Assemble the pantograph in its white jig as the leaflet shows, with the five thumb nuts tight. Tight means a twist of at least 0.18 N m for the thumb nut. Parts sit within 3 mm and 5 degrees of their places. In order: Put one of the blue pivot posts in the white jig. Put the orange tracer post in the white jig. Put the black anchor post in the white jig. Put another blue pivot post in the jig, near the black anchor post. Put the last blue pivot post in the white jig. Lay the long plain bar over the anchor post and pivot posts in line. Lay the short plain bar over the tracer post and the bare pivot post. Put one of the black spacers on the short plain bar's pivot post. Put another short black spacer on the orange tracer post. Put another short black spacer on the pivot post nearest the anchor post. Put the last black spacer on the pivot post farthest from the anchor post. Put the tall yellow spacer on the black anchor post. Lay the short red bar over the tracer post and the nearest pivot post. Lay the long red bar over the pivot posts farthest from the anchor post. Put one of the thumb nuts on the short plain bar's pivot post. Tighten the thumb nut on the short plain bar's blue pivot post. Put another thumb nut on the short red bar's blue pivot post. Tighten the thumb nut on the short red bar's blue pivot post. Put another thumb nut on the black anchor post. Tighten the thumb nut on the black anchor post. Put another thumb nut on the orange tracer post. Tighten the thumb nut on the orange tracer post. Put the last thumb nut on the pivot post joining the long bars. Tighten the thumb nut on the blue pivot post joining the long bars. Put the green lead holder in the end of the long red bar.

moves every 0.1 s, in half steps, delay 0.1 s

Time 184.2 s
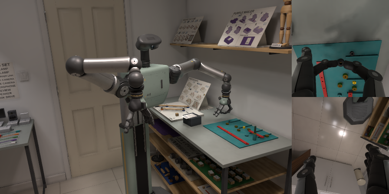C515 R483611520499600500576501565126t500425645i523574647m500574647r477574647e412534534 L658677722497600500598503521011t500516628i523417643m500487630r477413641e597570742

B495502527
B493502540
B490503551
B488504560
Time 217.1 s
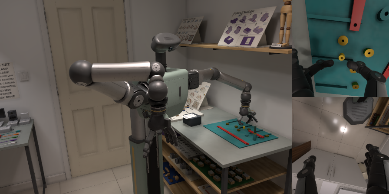C515 R506611462499600500576501566126t500425645i523574647m500574647r477574647e434534475 L686688687502600503407503462030t500524629i523397629m500477630r477399631e619581684

hold
hold
hold
hold
L496514501e501510497
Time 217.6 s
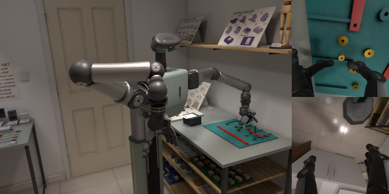C515 R506611462499600500576501566126t500425645i523574647m500574647r477574647e434534475 L686688686503600502407504462030t500524629i523397629m500477630r477399631e619581685

L497530503
L498532501
L497526499
L496514501e508494493
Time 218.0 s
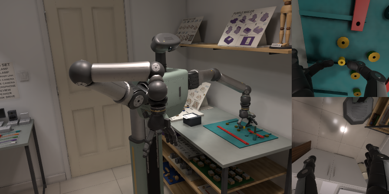C515 R506611462499600500576501566126t500425645i523574647m500574647r477574647e434534476 L686695686503600502407503462030t500524629i523397629m500477630r477399631e621583683

L496504501e507492496
hold
hold
hold
Lt500497500m500503500r500498498
